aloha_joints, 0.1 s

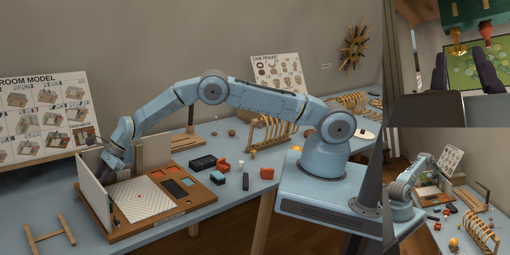R joints -16 73 -1 56 47 36 85, 778 281 84, 35 54 -77, -83 55 1, 35. Torso joints 587. Base. Camera 176 1079 702, 30 -87 -40, -93 -35 7
[-0.273, 1.276, -0.015, 0.983, 0.828, 0.633, 1.485, 0.48, 0.587, 0.000, 0.000, 0.000]

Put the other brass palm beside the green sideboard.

[-0.231, 1.213, 0.051, 1.098, 0.823, 0.576, 1.447, 0.48, 0.588, 0.000, 0.000, 0.000]
